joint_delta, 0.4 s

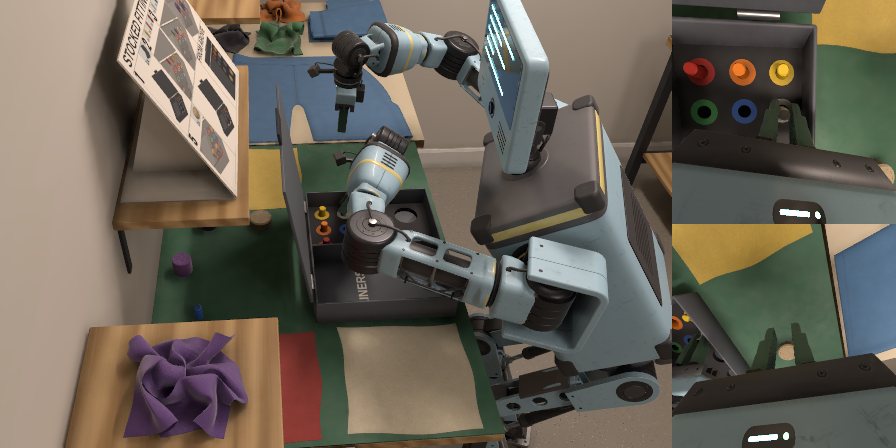R joints 143 43 -90 86 -80 100 -148, 586 -268 141, 6 1 -100, 20 -98 0, 22. L joints 130 1 -89 92 69 -95 98, 529 -72 43, 43 5 -90, 12 -99 0, 15. Torso joints 261. Base. Camera 284 1167 1126, 15 -73 -67, -97 -24 3

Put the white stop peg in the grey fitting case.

L499501500497500502496495 B500500500
